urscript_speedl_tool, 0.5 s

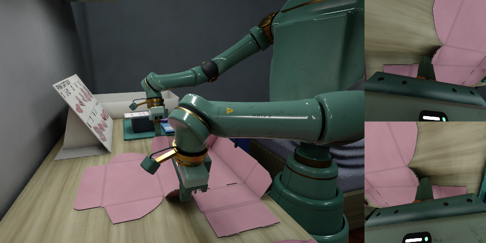R -95 310 763, 8 96 -28, -25 29 92, 0. L 1 311 419, -9 96 28, -27 -29 92, 0. Base. Camera 355, 0 30 95, 100 1 0

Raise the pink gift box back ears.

speedl(in_tool([0.000, -0.107, 0.004, -0.27, -0.01, 0.00]), a=5) # right
rq_move(253) # right
speedl(in_tool([0.001, 0.106, 0.002, 0.27, -0.01, 0.00]), a=5) # left
rq_move(255) # left
set_base([0.000, 0.000, 0.000])
